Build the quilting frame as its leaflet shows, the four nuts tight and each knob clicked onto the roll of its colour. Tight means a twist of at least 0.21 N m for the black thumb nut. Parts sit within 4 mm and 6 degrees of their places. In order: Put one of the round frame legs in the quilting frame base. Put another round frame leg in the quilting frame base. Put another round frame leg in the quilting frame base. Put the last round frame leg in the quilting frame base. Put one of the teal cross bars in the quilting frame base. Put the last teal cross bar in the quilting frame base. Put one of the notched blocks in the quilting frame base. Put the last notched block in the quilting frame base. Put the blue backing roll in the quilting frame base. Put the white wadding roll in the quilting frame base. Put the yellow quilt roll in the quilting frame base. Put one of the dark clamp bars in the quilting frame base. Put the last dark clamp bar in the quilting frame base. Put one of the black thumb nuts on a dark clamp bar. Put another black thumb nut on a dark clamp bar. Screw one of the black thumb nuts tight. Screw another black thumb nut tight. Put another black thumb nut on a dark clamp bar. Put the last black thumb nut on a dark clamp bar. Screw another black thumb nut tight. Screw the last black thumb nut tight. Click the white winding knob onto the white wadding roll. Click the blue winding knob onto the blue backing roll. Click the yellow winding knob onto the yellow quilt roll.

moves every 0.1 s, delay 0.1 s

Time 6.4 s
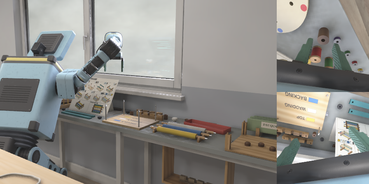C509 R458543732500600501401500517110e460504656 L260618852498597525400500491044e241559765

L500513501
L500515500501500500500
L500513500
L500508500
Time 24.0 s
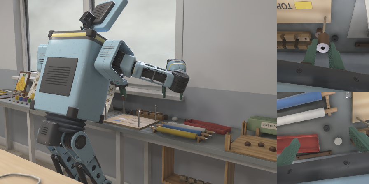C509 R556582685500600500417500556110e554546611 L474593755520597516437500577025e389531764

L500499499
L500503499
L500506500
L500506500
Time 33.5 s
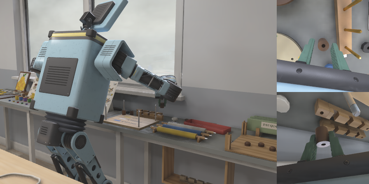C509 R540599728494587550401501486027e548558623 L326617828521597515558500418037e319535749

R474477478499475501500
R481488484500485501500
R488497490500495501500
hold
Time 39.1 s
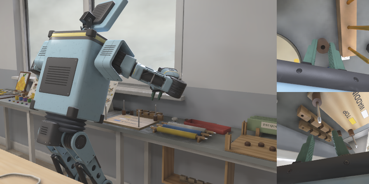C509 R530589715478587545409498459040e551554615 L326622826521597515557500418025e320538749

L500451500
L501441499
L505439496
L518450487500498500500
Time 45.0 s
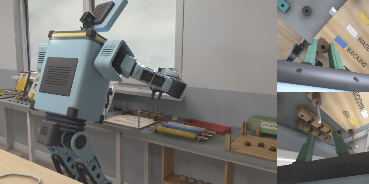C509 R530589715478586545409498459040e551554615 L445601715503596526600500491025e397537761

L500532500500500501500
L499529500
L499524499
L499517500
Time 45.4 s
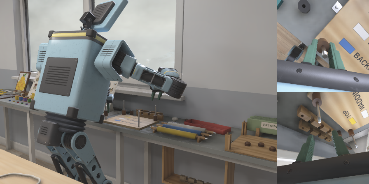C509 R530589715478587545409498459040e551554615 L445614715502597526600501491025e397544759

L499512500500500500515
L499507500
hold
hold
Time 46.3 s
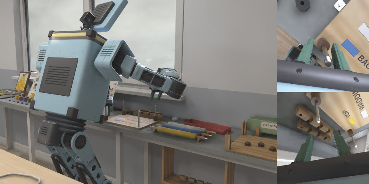C509 R528590717477586545410498457044e551555616 L444617715502596526600500491040e396547759

R472516534501491499500 L500453501e501472507
R465520541500489499500 L496445504e496468509
R462521545500488499500 L491444507500503501504e490466509
R461521546501488499500 L487459509499518503500e480469510
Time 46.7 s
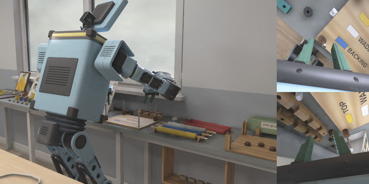C509 R513599736470587540418499442044e543562639 L443592717503597526599500489044e395531763

R462522545501488500500 L485477510498534505500
R462522545500489500500 L484488512497542507500
R463521544501489499500 L482493513497545507500e459482507
R468522538501490499500 L480498513497546507500e457481505
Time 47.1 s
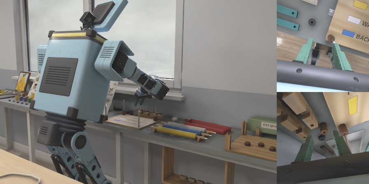C509 R496609755464587535430499429044e528564660 L436585722508598519576506435044e379522767

R474522531501491499500 L480500513497545506500e458486501
R482519522501494500500 L481503512497544506500e460493500
R491517512500498500500 L482506511497544506500e466497498
R498512505 L483512510497545506500e471501497
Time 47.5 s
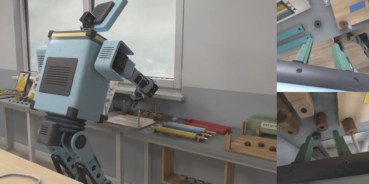C509 R487618765461587531437500422044e516564672 L427587727508599508518507402044e362518767

L482522511498544506500e475506497
R500501500 L484537509498541506500
L491551505498535505500
L494550504498527504500
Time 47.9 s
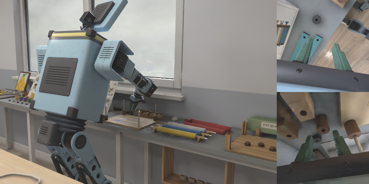C509 R487619766461587531437500423044e515564672 L421602730502600501458502409044e356524766

L491537505499518503500
L485521510500510501500e488505497
L478509516500504500500e474496495
L474503519
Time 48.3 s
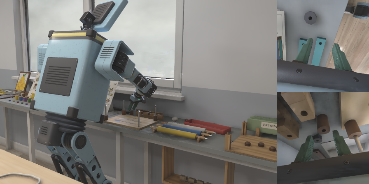C509 R487619766461587532437500423044e515564672 L414613735500600500442500418044e351527765

L473502519
L473502519
L473502519
L473502520
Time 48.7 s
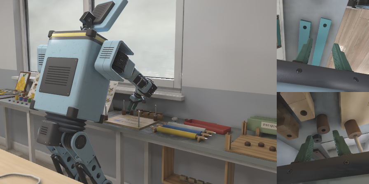C509 R487619766461587532437500423044e515564672 L402614743500600500442500418044e335526759

L473502520
L473502520
L473502519
L473502519
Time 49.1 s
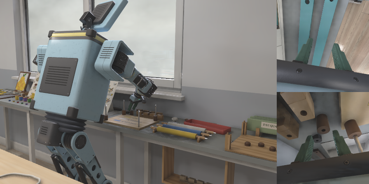C509 R487619766461587532437500423044e515564672 L390615752500600500442500418044e322525752

L473502519
L473502520
L473502520
L473503519
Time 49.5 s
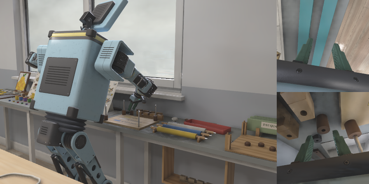C509 R487619766461587532437500423044e515564672 L378616760500600500442500418044e312525744

L474505519
L480509515
L489514508
L496513502
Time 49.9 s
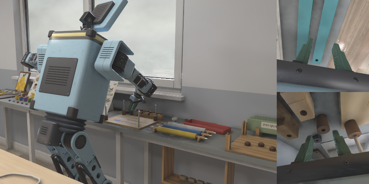C509 R487619766461587532437500423044e515564672 L370619766500600500442500418044e309525740

hold
L500501500
hold
hold
R500508497
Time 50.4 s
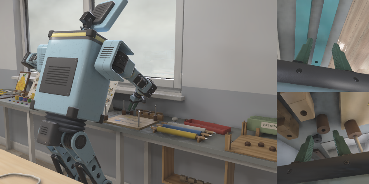C509 R487619766461587532437500423044e515564672 L369622766500600500442500418044e309526741

R501516495
R501518496
R500514499501500500500 L501500500
R500508499
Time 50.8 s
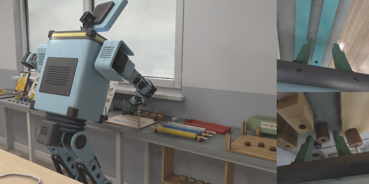C509 R487626764461587532437500423044e514567671 L369622766500600500442500418044e310526741

R500503500
hold
R500500500500500500460
R500500500500500500460
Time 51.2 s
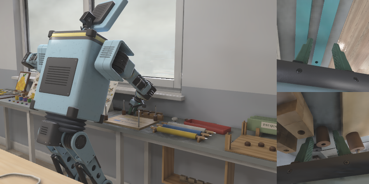C509 R487627764461586532437501423043e514567671 L369622766500600500442500418044e310526741

R500500500500500500463
hold
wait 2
R501492496
R501484491500499500500
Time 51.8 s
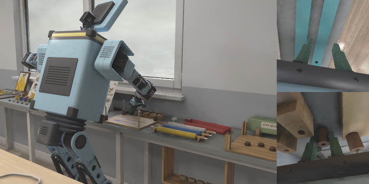C509 R487626764461586532437500423025e515567670 L369622766500600500442500418044e310526741

R503479477500496500500e525497482
R504477462499492500500e533499471
R505477450499490500500e535501463
R505478443499489501500e534500458
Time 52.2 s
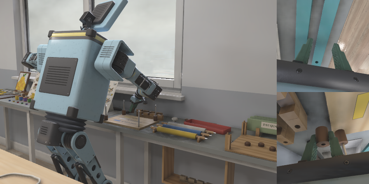C509 R489617752460587529443501418025e528567658 L369622766500600500442500418044e310526741

R506478440499488501500
R506479440499488501500
R505479440499488501500
R506478440499488501500
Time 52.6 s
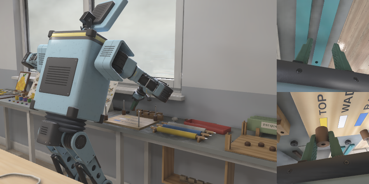C509 R492607726455587522457501410025e541565638 L369622766500600500442500418044e310526741

R506479440499488501500
R506479440499488500500
R506479440499488500500
R506479441499489501500
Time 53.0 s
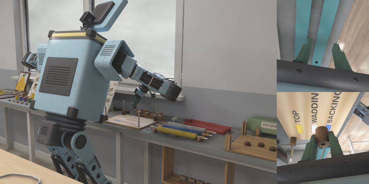C509 R494597700453587514474501404025e549558619 L369622766500600500442500418044e310526741

R506482446499489501500
R505487453499489501500
R503494467499493501500
R502501481
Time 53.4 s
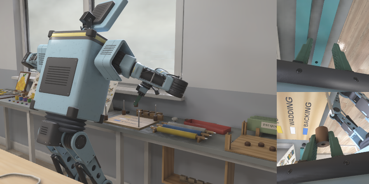C509 R497590678451587506489500401025e552550602 L369622766500600500442500418044e310526741

R501503492500499500500
hold
R500500500
hold
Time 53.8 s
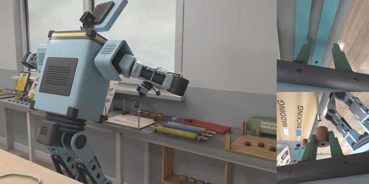C509 R497591675451587505490500401025e552549600 L369622766500600500442500418044e310526741

hold
R502501500
R504502499
R505503499
R505503499
R505503499
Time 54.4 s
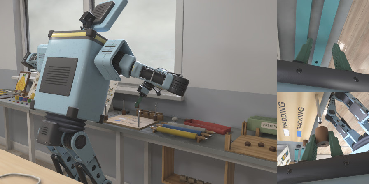C509 R499592674450587505490500401025e552549599 L369622766500600500442500418044e310526741

R505503499
R505503499
R503504500
R501505500
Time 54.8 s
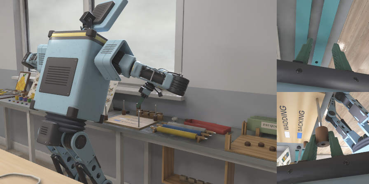C509 R501593674450587505490500401025e552548598 L369622766500600500442500418044e310526741

R500506500
R500506500
R500506500
R500504500
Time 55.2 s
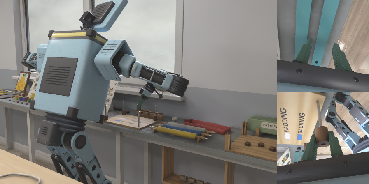C509 R501596674450587505490500401025e551549598 L369622766500600500442500418044e310526741

hold
hold
R499508500e501499499
R499517500
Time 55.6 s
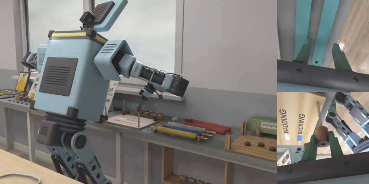C509 R501597674451587505490500401025e551549598 L369622766500600500442500418044e310526741

R500525501501500501500
R500530501
R500532500
R499531500
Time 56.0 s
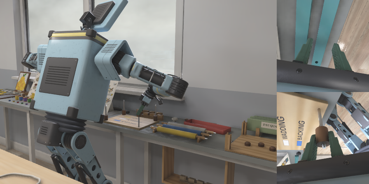C509 R501607674450586505490500401025e550552598 L369622766500600500442500418044e310526741

R499528500
R499524500
R499517501
R499510501501500500515
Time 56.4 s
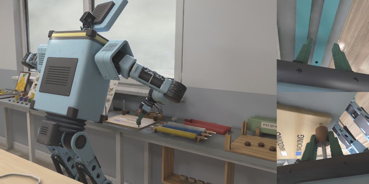C509 R501620674450586506490501401025e548558598 L369622766500600500442500418044e310526741

R499505501
R500502500
hold
hold
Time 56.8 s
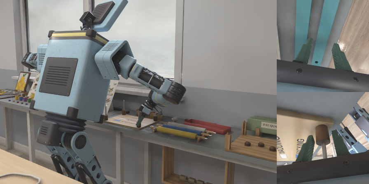C509 R501622674449586507490502401040e547558598 L369622766500600500442500418044e310526741

hold
R502493500
R505484499499501499500
R515474498
R526468496500501500500
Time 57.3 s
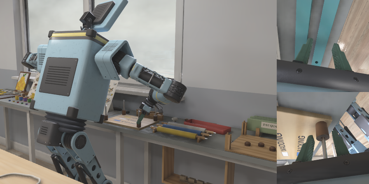C509 R502617674450586506489501401040e548557597 L369622766500600500442500418044e310526741

R538466495
R545466493500502500500
R548467493
R548468493500502501500
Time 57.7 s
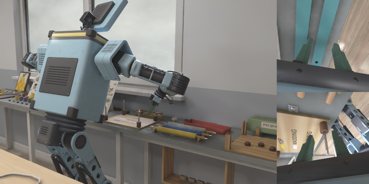C509 R522601671451587508487501401040e551544590 L369622766500600500442500418044e310526741

R544471494
R537476495499501500500
R526483496
R516490497500501500500
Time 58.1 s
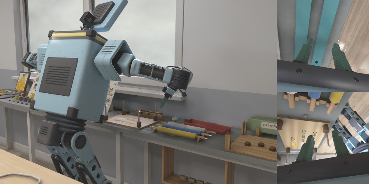C509 R539590669450586508485501401040e552538588 L369622766500600500442500418044e310526741

R507496499
R502499500
hold
R500500500
hold
L500502500
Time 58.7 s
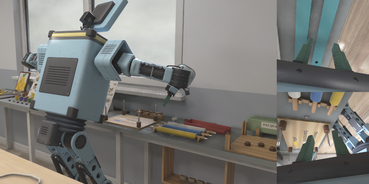C509 R540589668450586509484501401040e552538588 L369622766500600500442500418044e310526741

L501505500
L501506499
L501506500
L501505500
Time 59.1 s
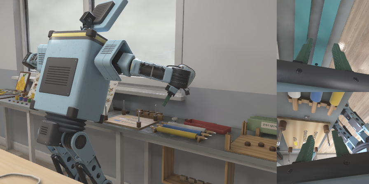C509 R540589668450586509484501401040e552538588 L370624766500600500442500418044e311526742

L501505500
L501506499
L501506499
L500506500
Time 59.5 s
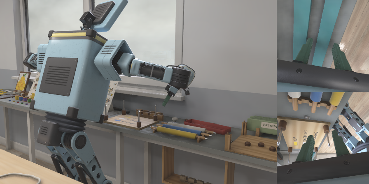C509 R540589668450586509484501401040e552538588 L370626766500600500442500418044e312527744

L500505500
L500505500
L500506500
L500506500
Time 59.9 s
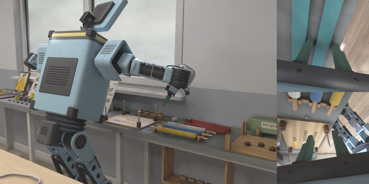C509 R540589668450586509484501401040e552538588 L370629766500600500442500418044e313527745

L500504500
hold
hold
L500500500500500500460
L500500500500500500460
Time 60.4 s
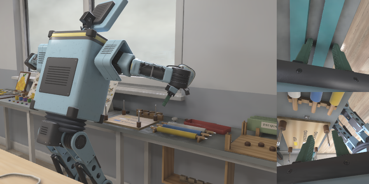C509 R540589668450586509484501401040e552538588 L370630766500600500442500418044e314528745

L500500500500500500460
L500500500500500500472
hold
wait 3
L500491500
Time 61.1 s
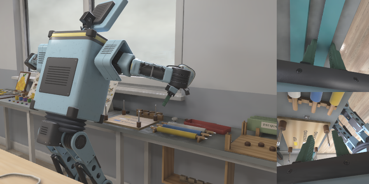C509 R540589668450586509484501401040e552538588 L370630766500600500442500418027e314528745

L500479500
L500465500
L500453500
L504444497
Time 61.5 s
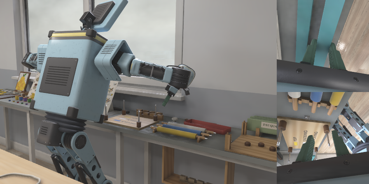C509 R540588668450586509484501401040e552538588 L370615766500600500442500418027e308525739

L511443492
L526455481
L541472471
L550486466
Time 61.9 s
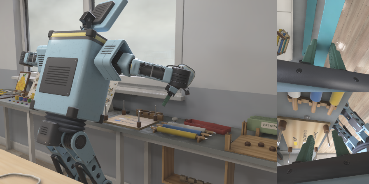C509 R540588668450586509484501401040e552538588 L381596758500600500442500418027e309523740

L553495463e543497539
L553498462e553496540
L552498463e560498537
L552498463e567501532
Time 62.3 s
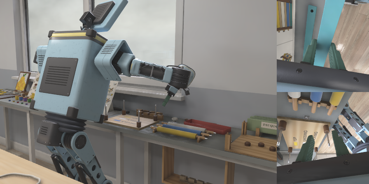C509 R540589668450586509484501401040e552538588 L404594743499600500442500418027e332522758

L553498462e572501527
L553498462e576503519
L553498463e577504511
L553498463e576504503
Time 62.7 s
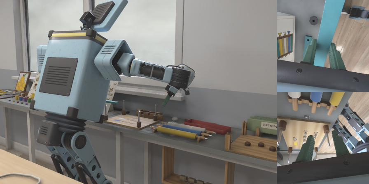C509 R540588668450586509484501401040e552538588 L428593726499600500442500418027e365523767

L552499462e574505495
L552498462e571505488
L551498464e565505483
L546500467e556505480
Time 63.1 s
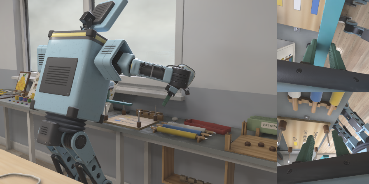C509 R540589668450586509484501401040e552538588 L451593710499600500442500418027e397525763

L540502471
L528505480
L516507490
L506505497
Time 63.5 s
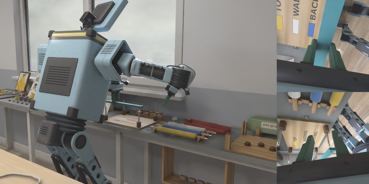C509 R541589668450586509484501401040e552538588 L464595701499600500442500418027e412527756

hold
hold
L500500500
L500500501
L497502503
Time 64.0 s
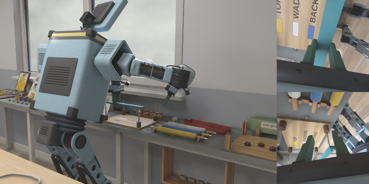C509 R540589668450586509484501401040e552538588 L464595701500600500442500418027e412528755

L494503505
L493503505
L494503505
L497506503
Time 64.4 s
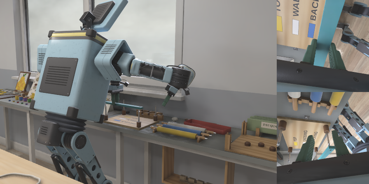C509 R540589668450586509484501401040e552538588 L462597703500600500442500418027e409528757

L499509501
L500510500
L500511500
L501510500
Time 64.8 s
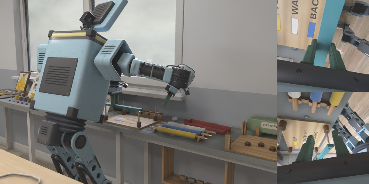C509 R540589668450586509484501401040e552538588 L461600703500600500442500418027e409531757

L501509500
hold
hold
hold
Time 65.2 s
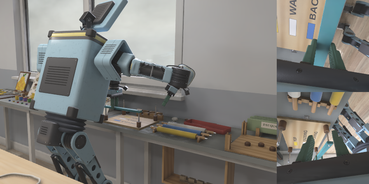C509 R540589668450586509484501401040e552538588 L461604703499600500442500418027e409533757

hold
L501509499
L501519499500500499500
L501526499
